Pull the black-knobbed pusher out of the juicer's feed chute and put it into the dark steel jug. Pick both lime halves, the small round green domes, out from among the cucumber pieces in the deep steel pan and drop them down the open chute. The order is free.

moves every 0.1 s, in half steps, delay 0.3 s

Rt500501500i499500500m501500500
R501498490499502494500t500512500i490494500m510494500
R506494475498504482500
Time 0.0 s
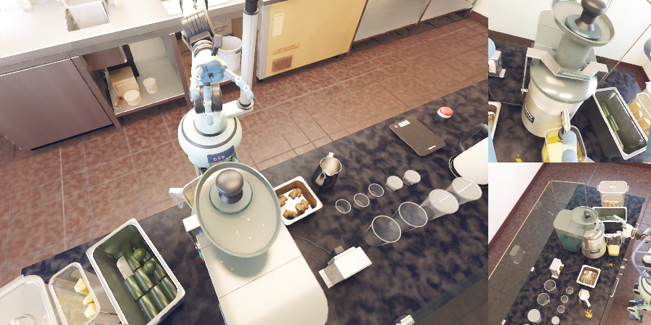C556 R484612365524529408404517480142t500418647i571541647m429541647e454607509

R511490463495506472500t500511499i491495499m509495499
R512484455493508467500t500507499i491495499m509495499
R512482455491508465500t500506500i490495500m510495500
R514482457491508465500t500505500i490494500m510494500
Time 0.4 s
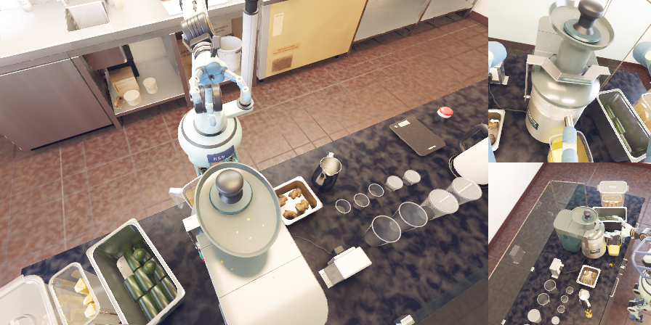C556 R485611362525526407405525482126t500429647i561535647m439535647e455606507

R514484459493508465500t500506500i489494500m511494500
R516484460495508462500t500507500i490494500m510494500
R516484460495510462500t500508500i490494500m510494500
R516486458497512464500t500508500i490494500m510494500
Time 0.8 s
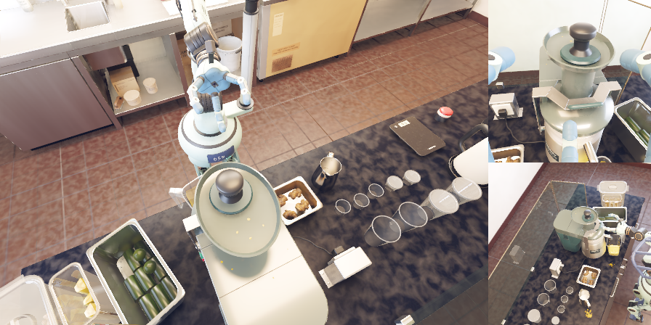C556 R488607352524515404414549485104t500437647i550529647m450529647e453601499

R516486458499514466500t500509500i496497500m504497500
R516484458499516466500t500509500i496498500m504498500
R516480458497516466500t500510500i498499500m502499500
R518478460499518468500t500503500i493496499m507496499
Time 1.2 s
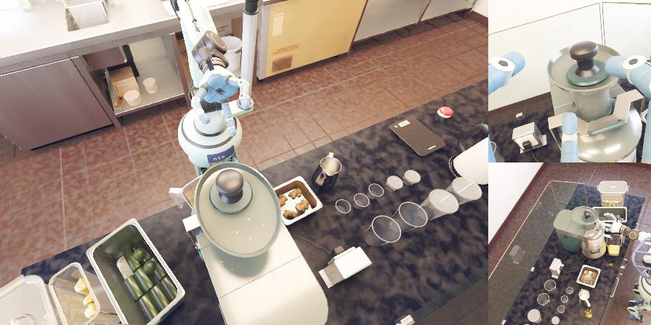C556 R491604343519506402429570490079t500446646i539522647m461522647e451596489

R521478464499518468500t500513498i481489495m519489495
R521478470499518468500t500505499i494497499m506497499
R520482476499518466500t500501500i505503501m495503501
R516488482499520466500
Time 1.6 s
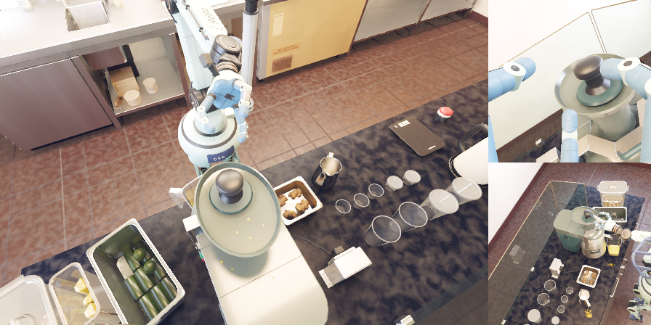C556 R494600334507502400448585498066t500455647i534520646m466520646e449592476

R509498489501518468500
R503510494503518468500
R496522496505518467500
R492536497507516469500
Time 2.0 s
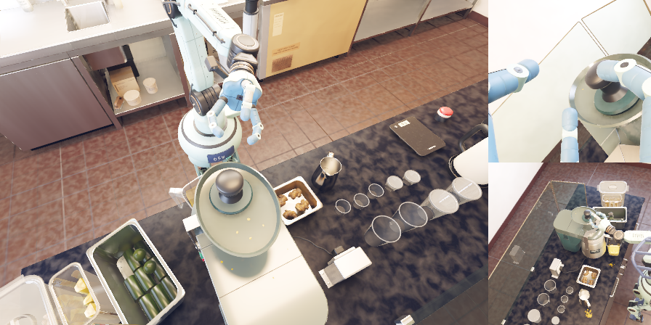C556 R497597329494502400471596504064t500459646i534520646m466520646e451589464

R488540495508514473500
R487538491508512481500
R489526491507508487500
R496512496
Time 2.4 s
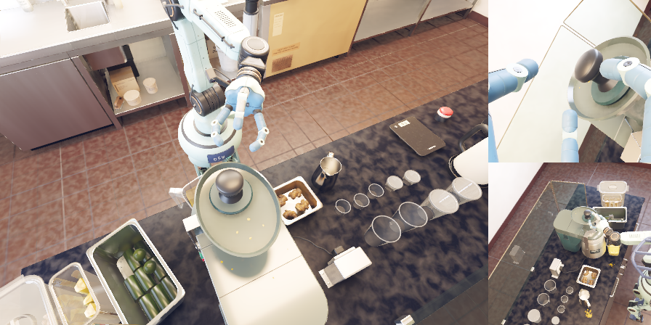C556 R496603329483509402495599510067t500458646i536521646m465521646e453589459

hold
hold
R500500496
R500506476
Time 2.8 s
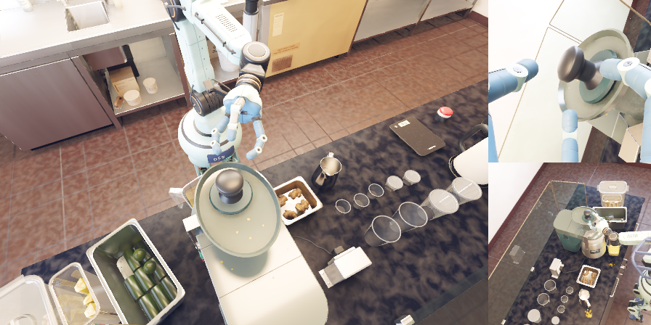C556 R494607327479514403503599514067t500458646i536521646m465521646e454588457

R498514456
R499516444
R499516444
R496512454
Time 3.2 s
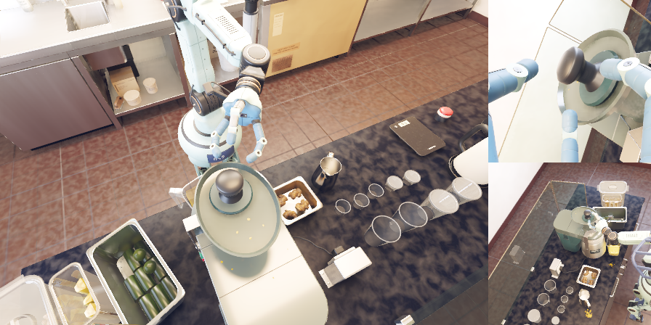C556 R494608324479514403503599514067t500458646i536521646m464521646e456588456

R495508464
R495504470
R494504474
R497502484
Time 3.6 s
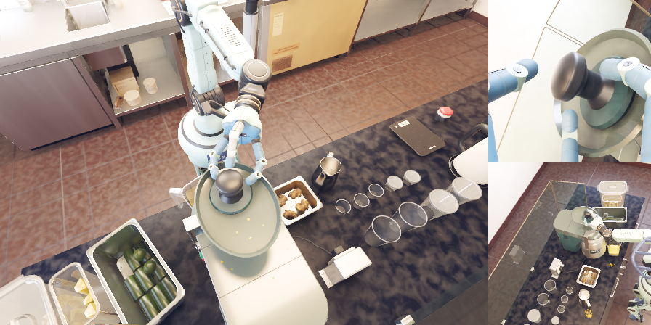C556 R493611313479514403503599514067t500458646i536521646m464521646e462588449

hold
hold
Rt500505500i495497500m505497500
Rt500511500i490494500m510494500
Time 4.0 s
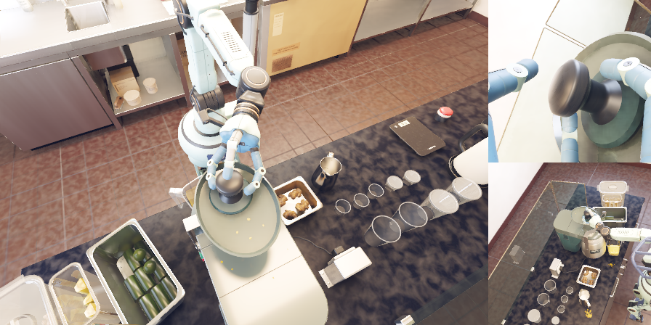C556 R492612308479514403503599514067t500458646i536521646m464521646e464588445

Rt500511500i490494500m510494500
Rt500511500i490494500m510494500
Rt500511500i490494500m510494500
Rt500511500i501500500m501499500
Rt500504498i491495496m509495496
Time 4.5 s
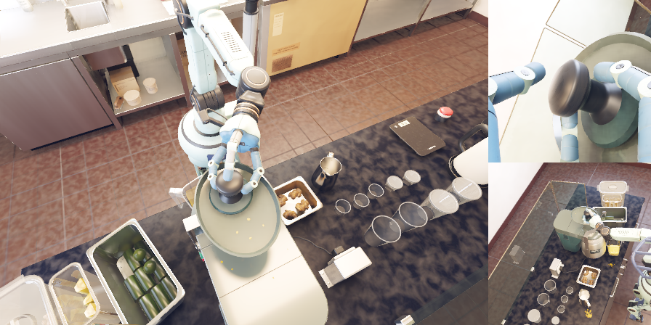C556 R492612308479514403503599514049t500467646i528516647m472516647e464588445

Rt500510494i478488488m522488488
Rt500520488i466480478m534481478
Rt500522487i464480476m535480476
Rt500521488i465481477m534481477
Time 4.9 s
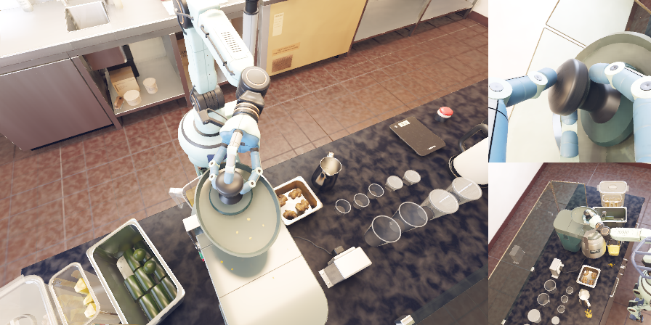C556 R492612308479514403503599514038t500478646i526515647m475514647e464588445

Rm534481478
hold
Rt500520489
hold
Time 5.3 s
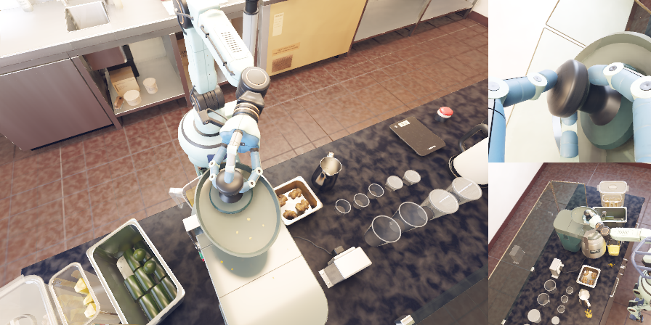C556 R492612308479514403503599514034t500479644i524513646m477513646e464588445

R500492500
R500466500
R500434502
R500410502
R498400502
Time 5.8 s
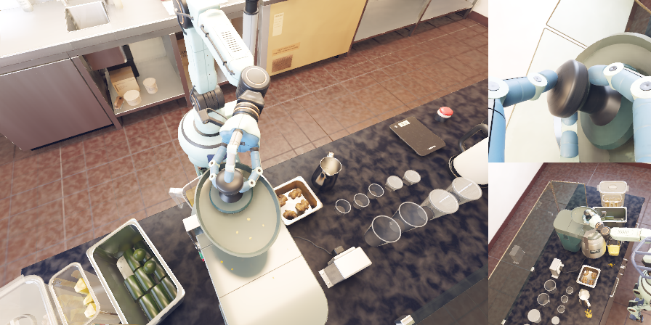C556 R492611308479514403503599514034t500479644i524514646m477513646e464588445

R498398502
R500398502498500500500
R500396502
R500396500
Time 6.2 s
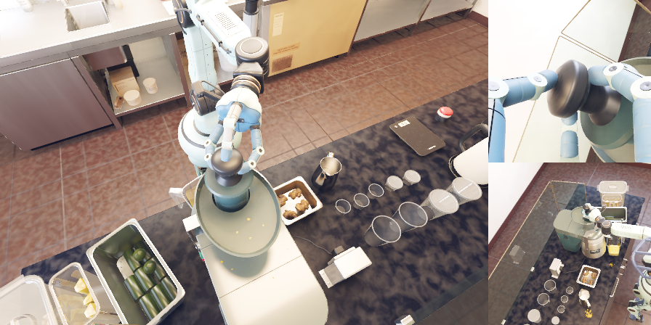C556 R492592308479515403503599514034t500479644i524514646m477513646e464588446

R498398500
R498406502
R498418502
R500434502
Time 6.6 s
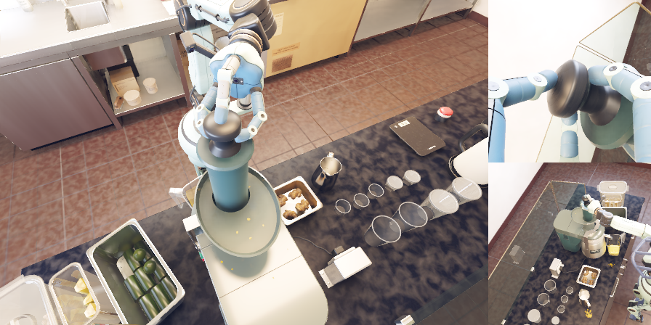C556 R492570308479515403504599514034t500479644i524514646m477513646e465589443

R505444508
R512448519
R528456538
R545466556498500502500
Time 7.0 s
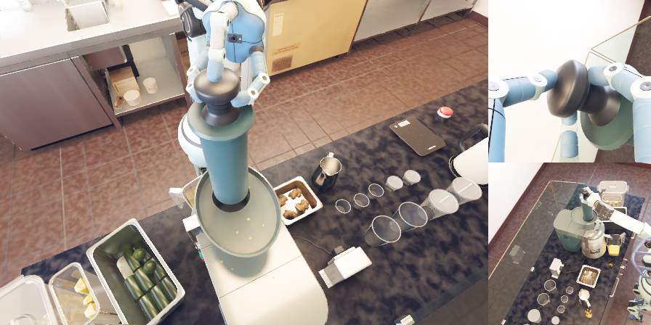C556 R493553309479515403503599514034t500479644i524514646m476513646e469590435

R566482566
R580498567500500504500
R586516560503500506500
R590528558501498506500
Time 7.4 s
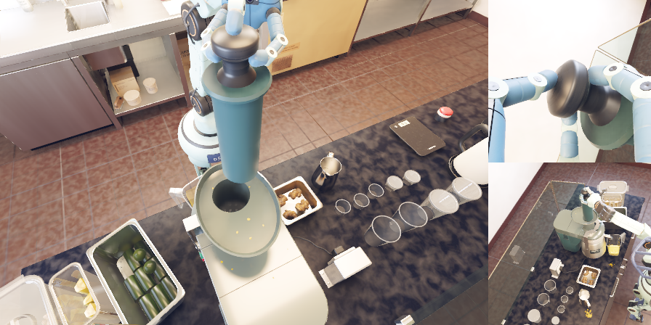C556 R500545318479514403502599514034t500479644i524513646m477513646e472591433

R585542554501498506500
R581554551503498506500
R579564547503498506500m535482477
R576570543501498506500
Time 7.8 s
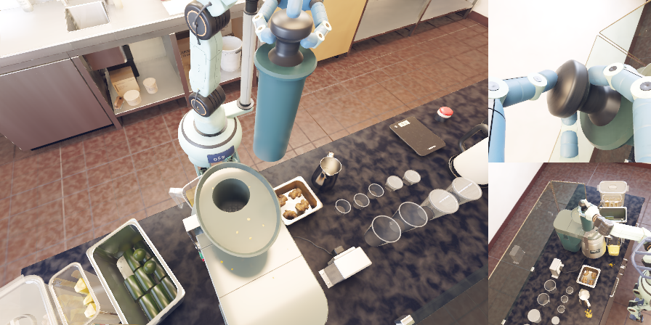C556 R519549332479513403498599514034t500479644i524514646m476513646e475591436

R576574543503498506500
R576574543503498506500
R576574543503498506500
R574572543503498506500
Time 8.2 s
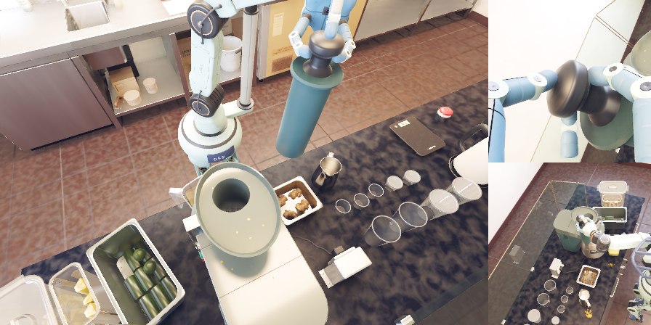C556 R536563342480513403494599515034t500479644i524514646m476513646e476590438

R574572543503498506500
R574570543503500506500
R574570543503500506500
R576572545503498506500
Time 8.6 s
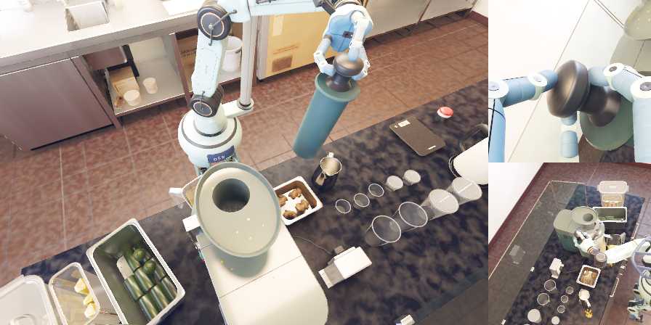C556 R552578352480513403489598516034t500479644i524514646m476513646e482592438

R574570545501498506500
R574568545501498506500
R574570543503498506500t500520490i467479477m535483477
R574570543503498506500
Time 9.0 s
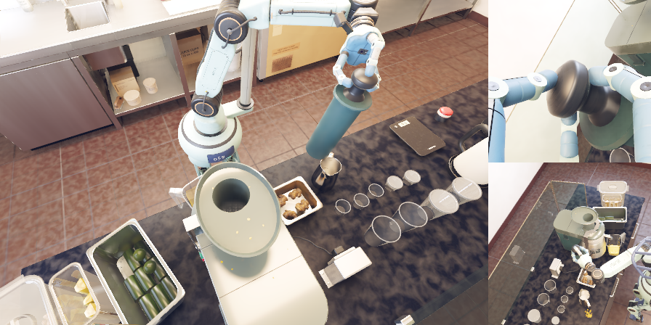C556 R568594362481513403485598516034t500479644i523514646m476513646e493595438

R574570545501498506500
R572570544501498506500
R570572544503498506500
R566572540
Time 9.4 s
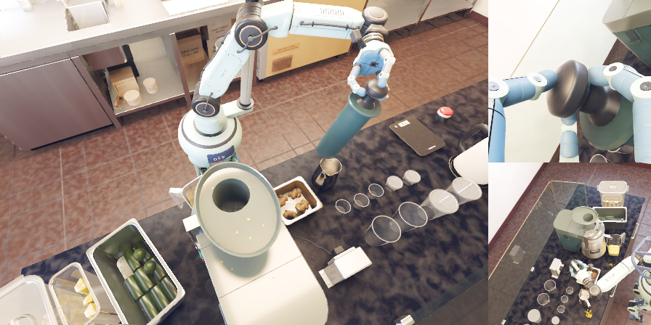C556 R584609372481513403481597517034t500478644i524513646m476513646e507601440

R551566531500500504500
R536562523500500504500
R526562516
R517562510500498502500
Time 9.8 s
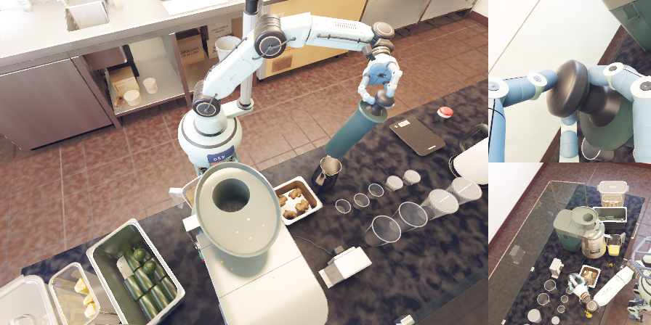C556 R599625381482514403478596518034t500478644i524513646m476513645e522611443

R511560507
R509550505
R504528502m535484478
R500508500
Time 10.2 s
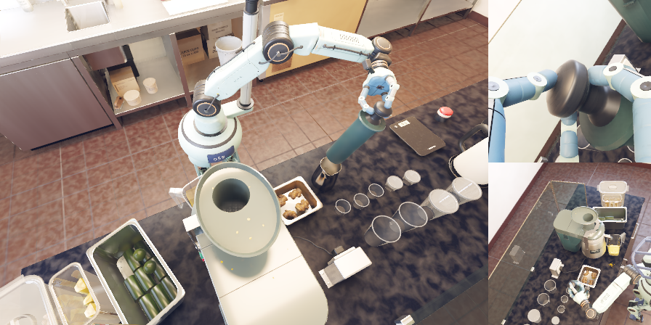C556 R604639384482513403476596517034t500478644i524513646m476513645e529617445

R498500500
hold
R498500500
R494504499498500504500
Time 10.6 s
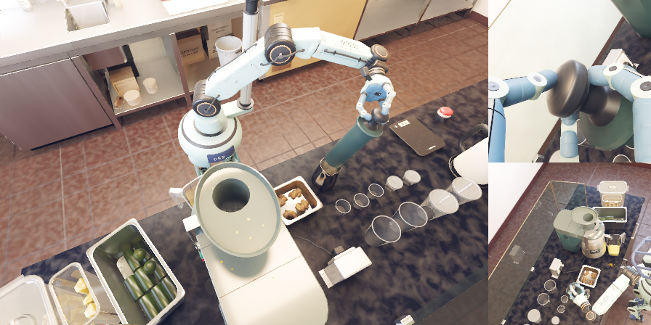C556 R605644384482513403476596517034t500478644i524513646m477513645e531619445

R488510497497498506500
R490514497497498506500
R496514498
R500514500498502500500
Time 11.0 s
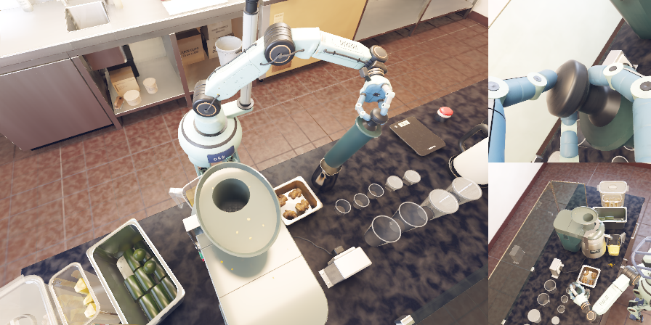C556 R604645384482512402474595516034t500478644i524513646m477513645e530619445

R500512500500502496500
R494506501499500492500
R484502501499500490500
R476500504499500488500
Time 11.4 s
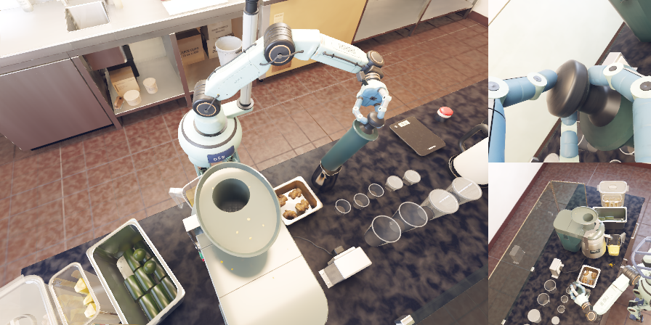C556 R603648384482510402473595515034t500478644i524513646m477513645e530619444

R474502504499500486500
R474506504499500488500
R472510505499500488500
R470514505499500488500
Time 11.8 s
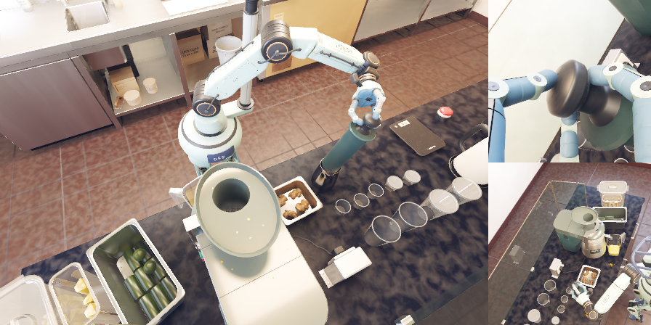C556 R600649384483511402482597514034t500478644i524513646m477513645e528616444

R468516505499502490500
R480510504499502494500
hold
R500500500
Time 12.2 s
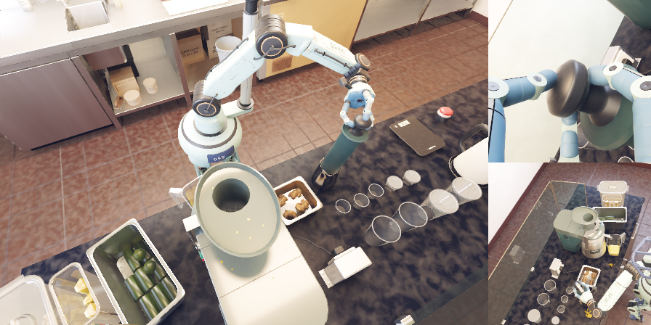C556 R594652385485511402491599512034t500478644i524513646m477513645e523612444

hold
R496502500500500500500
R480520504499500494500
R468540505499500490500
R474554504499500492500
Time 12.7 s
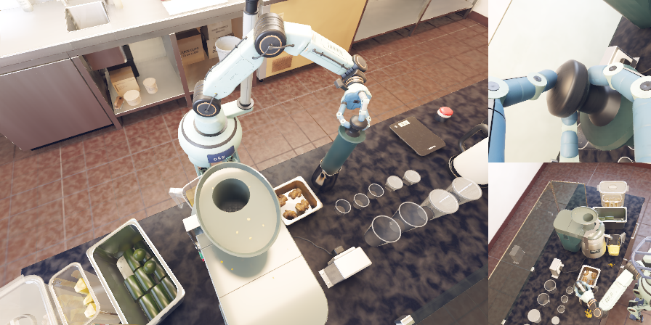C556 R592653385484511402493599512034t500478644i524513646m477513645e522611444

R490564501
R498570500
R500568500
R498552502
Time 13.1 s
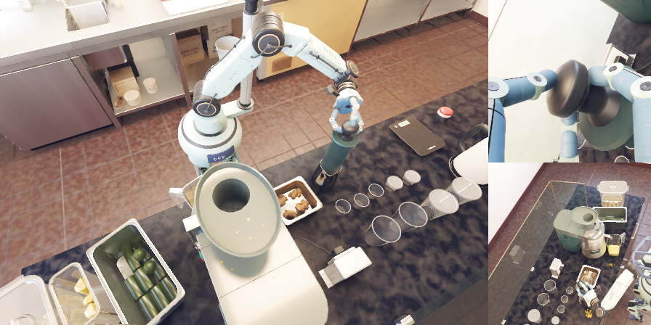C556 R587660386485511402499599511034t500478644i524514646m476513645e521610444

R498538502
R498528500
R498522500
R498512500m536485477
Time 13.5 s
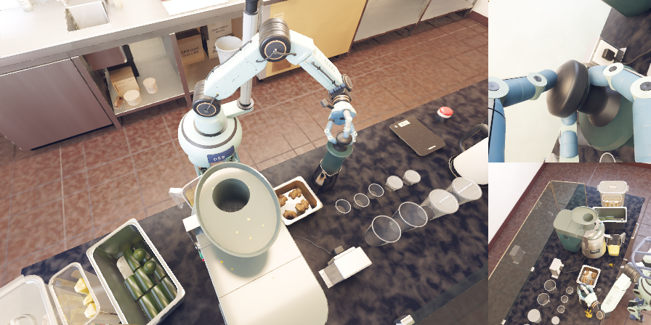C556 R587674386485511402499599511034t500478644i524514646m476513645e526615444

hold
hold
hold
R500502502t500515493i470481482m532485482
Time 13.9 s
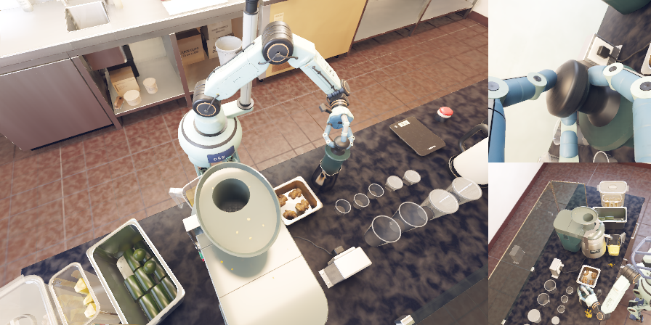C556 R587679386485511402499599511034t500478644i523513646m476512645e528617444

Rt500500502i486490496m516495496
Rt500472508i511506505m489510506
R500500500t500454506i533520505m468522505
R500498500500500500500t500449500i545528500m455527500
Ri533521497m463520496
Rt500483495i521513495m479511495
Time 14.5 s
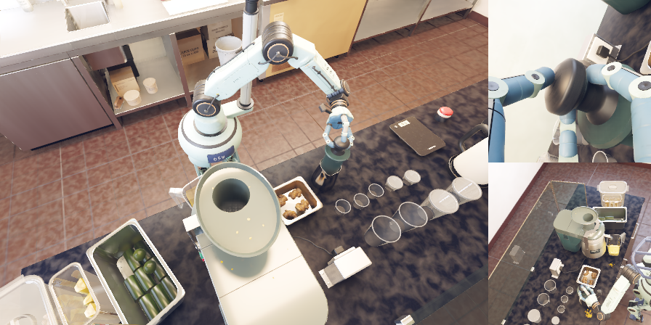C556 R587679386485511402499599511040t500472648i525512647m476513647e529617444

Rt500492497i509505497m491505497
hold
hold
R505498530t500510500i493496499m508495499
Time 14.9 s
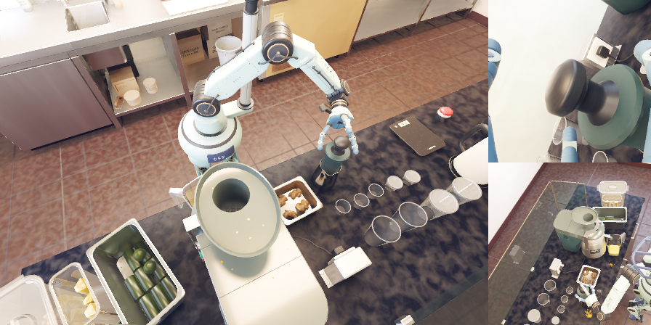C556 R587679386485511402499599511139t500421648i566538648m433539648e528617444

R509490557t500514500i490494499m510494499
R507462560498492500500i491495499m509495499
R500434538498486500500t500508499i491495499m509495499
R488408497500480500500t500506500i490494500m510494500
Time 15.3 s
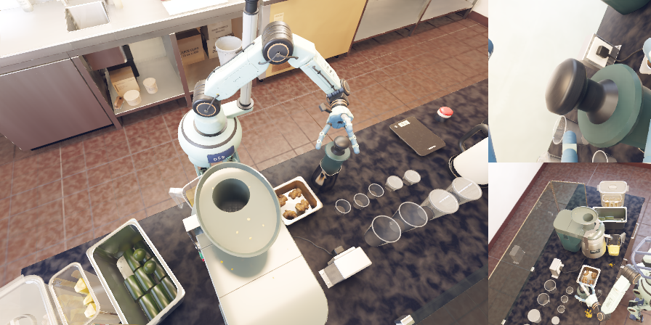C556 R587679389485511402499599511142t500419647i569540647m431540647e529617445

R480394462500474500500t500505500i489494500m511494500
R474396438500472502500t500506500i489494500m511494500
R467402425502474502500t500507500i489494500m511494500
R460412417502474502500t500508500i489494500m511494500
